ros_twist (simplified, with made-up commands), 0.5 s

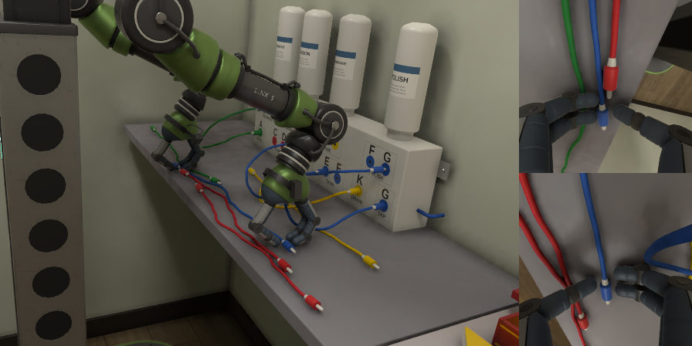R 268 -271 1, 3 -12 -99, 100 -1 3, 19, tips 0 -19 129, 12 18 130, -12 18 131. L 209 165 1, 2 13 -99, -99 -15 -4, 16, tips 0 17 129, 12 -16 131, -12 -16 131. Base. Camera -187 -975 436, 46 82 -34, 89 -46 9

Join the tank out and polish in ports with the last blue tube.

right_twist: {linear: {x: -0.001, y: 0.000, z: 0.000}, angular: {x: 0.00, y: 0.00, z: 0.00}}
right_gripper: {position: 0.011}
right_thumb: {thumb_x: 0.000, thumb_y: 0.008, thumb_z: 0.001}
right_index: {index_x: 0.000, index_y: -0.009, index_z: 0.000}
right_middle: {middle_x: 0.000, middle_y: -0.009, middle_z: 0.001}
left_twist: {linear: {x: 0.000, y: 0.000, z: -0.001}, angular: {x: 0.00, y: 0.00, z: 0.00}}
left_gripper: {position: 0.008}
left_thumb: {thumb_x: 0.000, thumb_y: -0.009, thumb_z: 0.001}
left_index: {index_x: 0.000, index_y: 0.009, index_z: 0.000}
left_middle: {middle_x: 0.000, middle_y: 0.009, middle_z: 0.001}
cmd_vel: {linear: {x: 0.000, y: 0.000}, angular: {z: 0.000}}
